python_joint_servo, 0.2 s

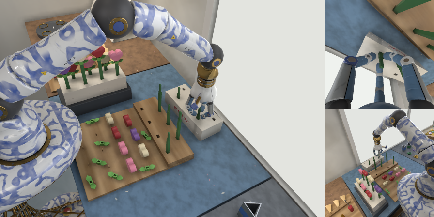R joints 13 55 2 72 0 52 -102, 630 -110 96, 2 2 -100, -1 100 2, 22, tips 0 -18 146, 16 9 147, -17 9 146. Torso joints 589. Base. Camera 131 -592 792, 40 58 -71, 84 -54 4
arm.servo_j([0.224, 0.957, 0.036, 1.262, -0.001, 0.904, -1.785])
arm.gripper.move(0.022)
arm.move_thumb(0.000, -0.018, 0.146)
arm.move_index(0.016, 0.009, 0.147)
arm.move_middle(-0.017, 0.009, 0.146)
torso.move(0.589)
base.move(0.000, 0.000, 0.000)

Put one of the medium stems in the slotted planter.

arm.servo_j([0.225, 0.897, 0.039, 1.275, -0.002, 0.957, -1.777])
arm.move_thumb(0.000, -0.020, 0.146)
arm.move_index(0.016, 0.010, 0.147)
arm.move_middle(-0.017, 0.010, 0.146)
